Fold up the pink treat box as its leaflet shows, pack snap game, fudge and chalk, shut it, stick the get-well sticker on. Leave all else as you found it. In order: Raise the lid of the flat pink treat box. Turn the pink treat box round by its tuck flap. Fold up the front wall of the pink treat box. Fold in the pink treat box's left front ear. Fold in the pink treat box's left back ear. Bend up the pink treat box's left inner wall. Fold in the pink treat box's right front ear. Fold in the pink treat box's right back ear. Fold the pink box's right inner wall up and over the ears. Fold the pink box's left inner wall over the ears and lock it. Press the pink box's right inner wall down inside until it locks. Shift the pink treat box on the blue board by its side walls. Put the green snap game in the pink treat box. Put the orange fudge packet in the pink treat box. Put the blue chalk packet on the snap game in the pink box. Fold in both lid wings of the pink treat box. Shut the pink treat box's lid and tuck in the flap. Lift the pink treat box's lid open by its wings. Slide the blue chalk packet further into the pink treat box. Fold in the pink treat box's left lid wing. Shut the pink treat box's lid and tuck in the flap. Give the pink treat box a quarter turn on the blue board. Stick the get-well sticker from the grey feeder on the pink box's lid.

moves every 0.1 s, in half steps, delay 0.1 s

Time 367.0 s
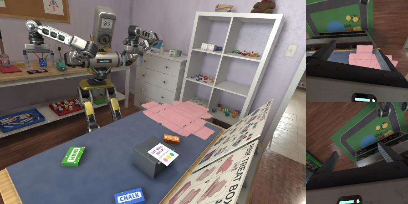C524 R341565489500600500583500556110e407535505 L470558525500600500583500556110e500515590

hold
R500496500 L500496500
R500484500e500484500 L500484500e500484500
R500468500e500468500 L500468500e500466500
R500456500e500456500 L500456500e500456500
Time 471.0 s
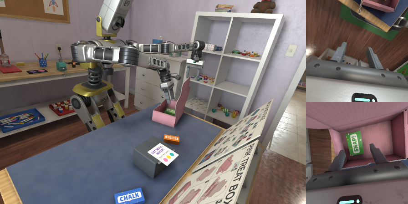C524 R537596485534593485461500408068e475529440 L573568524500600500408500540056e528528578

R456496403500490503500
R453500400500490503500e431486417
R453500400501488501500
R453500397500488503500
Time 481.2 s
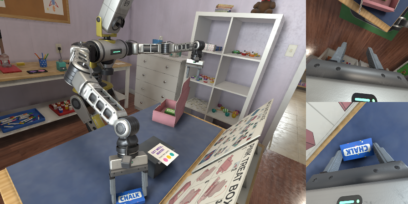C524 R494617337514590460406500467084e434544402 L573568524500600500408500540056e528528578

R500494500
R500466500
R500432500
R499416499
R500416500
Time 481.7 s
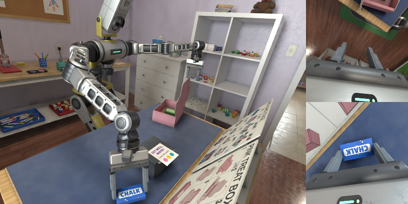C524 R494610337514590460406500467084e432540401 L573568524500600500408500540056e528528578

R500416500
R500422500
R500452500
R500484500
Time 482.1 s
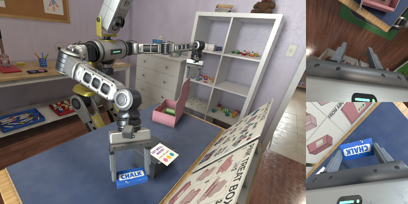C524 R494591337514590460406500467084e428531400 L573568524500600500408500540056e528528577

hold
hold
R514502546500492500500e479484497
R526502592500486500500
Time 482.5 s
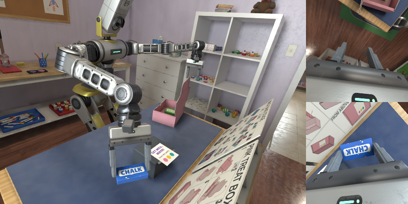C524 R494590337514590460406500467084e428531400 L573568524500600500408500540056e528528577

R529502611500484500500
R529504611500484500500
R532504611501482499500
R531502609503482500500
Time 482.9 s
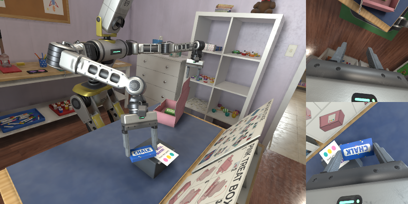C524 R501591361519590461411500455084e422528399 L573568524500600500408500540056e528528578

R531502609501482501500
R532502611500482500500e521488505
R531504609500482500500e525486507
R531504609500484500500e532492509
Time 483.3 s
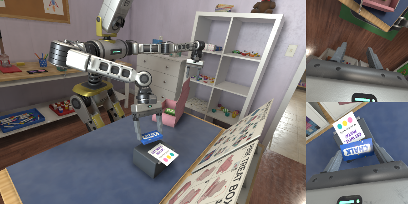C524 R508591385524590464417500444084e424526399 L573568524500600500408500540056e528528578

R531504609501484501500e536496511
R531502609503482500500e542494514
R529502611501482499500e549490518
R531502609500482500500e557488524
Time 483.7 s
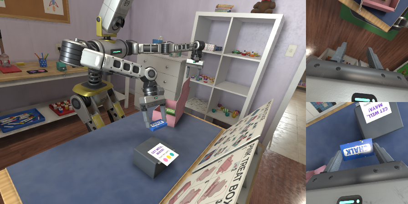C524 R514592408528591468425500434084e432525402 L573568524500600500408500540056e528528578

R531504609500482500500
R531504609500484500500
R529504608500484500500
R531502609500482500500
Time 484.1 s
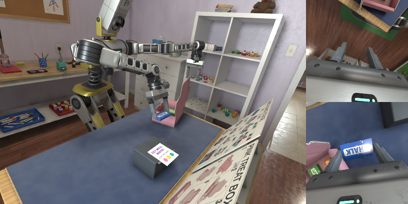C524 R522593435532590472435499424084e448523410 L573568524500600500408500540056e528528578

R531502609503482500500e565498549
R529502608503482500500e564498553
R531502609500482500500e562502557
R531502609500482500500e560504564
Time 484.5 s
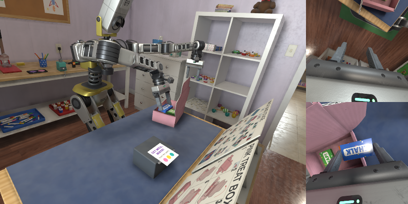C524 R527593455535591477445500417084e458523417 L573568524500600500408500540056e528528578

R531504609500484500500e556502568
R530504605501484499500
R526516595501484499500
R520534576500488500500
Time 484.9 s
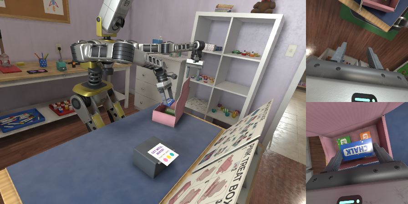C524 R534595479538591481456500410084e470524432 L573568524500600500408500540056e528528578

R512558543500492500500
R505572514
R500568500
R499552499500500500512
